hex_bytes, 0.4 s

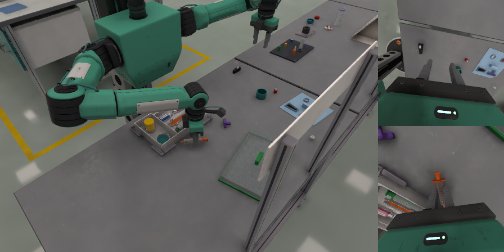R 4 718 638, 0 100 0, 8 0 -100, 15. L 312 563 1080, 0 100 0, 70 0 -71, 46. Base. Camera 749, -2 71 70, 100 3 0

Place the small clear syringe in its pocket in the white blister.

7DF7AD5BA8017FC97DDF580080080080080080095D800800800
